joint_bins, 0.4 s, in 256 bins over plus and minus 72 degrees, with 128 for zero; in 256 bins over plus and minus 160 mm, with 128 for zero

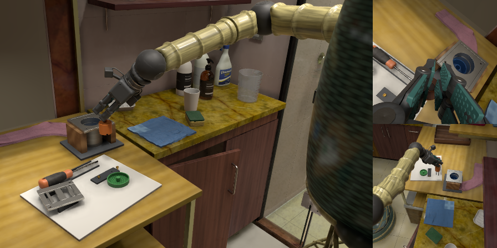R joints 85 33 78 108 39 60 -106, 814 22 187, 64 21 -74, 31 -95 0, 11. Torso joints 817. Base. Camera 61 724 635, 48 -76 -43, -83 -56 6

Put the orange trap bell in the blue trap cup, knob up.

130 126 129 109 135 122 121 1 128 128 128 128
